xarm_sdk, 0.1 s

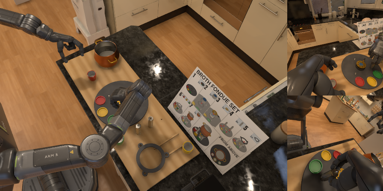R 520 -117 108, 0 1 -100, -52 85 1, 18, tips 15 30 124, 24 63 125, 6 63 125, -10 43 56, -22 42 51. L 442 170 246, 0 -53 -85, -100 0 0, 66, tips 15 -7 125, 24 -87 126, 6 -87 125, -10 -40 66, -22 -39 59. Base. Camera 310 -640 1074, 30 45 -84, 84 -55 0
right.set_servo_cartesian([520.3, -116.6, 108.0, 179.5, 0.3, -148.7])
right.set_gripper_position(161)
right.move_thumb(15.5, 29.6, 123.9)
right.move_index(24.1, 62.9, 125.1)
right.move_middle(6.4, 62.8, 125.2)
right.move_ring(-10.3, 42.9, 55.8)
right.move_little(-21.9, 41.6, 51.0)
left.set_servo_cartesian([441.7, 169.5, 245.8, 180.0, -32.0, -89.9])
left.set_gripper_position(582)
left.move_thumb(15.2, -6.5, 124.6)
left.move_index(23.6, -87.2, 125.5)
left.move_middle(6.1, -87.3, 125.0)
left.move_ring(-9.8, -39.9, 66.0)
left.move_little(-21.5, -39.0, 59.4)
base.move(0.0, 0.0, 0.0)

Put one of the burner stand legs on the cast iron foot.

right.set_servo_cartesian([520.1, -116.0, 103.9, 179.5, 0.3, -148.7])
right.set_gripper_position(29)
right.move_thumb(15.5, 42.6, 119.9)
right.move_index(22.8, 55.9, 123.0)
right.move_middle(6.1, 56.2, 122.8)
right.move_ring(-10.5, 43.2, 55.6)
right.move_little(-21.5, 41.6, 50.9)
left.set_servo_cartesian([441.7, 169.4, 245.8, 180.0, -32.0, -89.9])
left.set_gripper_position(585)
left.move_thumb(15.4, -6.2, 124.6)
left.move_index(23.5, -87.6, 125.5)
left.move_middle(6.1, -87.1, 125.3)
left.move_ring(-9.8, -39.9, 66.1)
left.move_little(-21.4, -39.0, 59.5)
base.move(0.1, 0.0, 0.0)
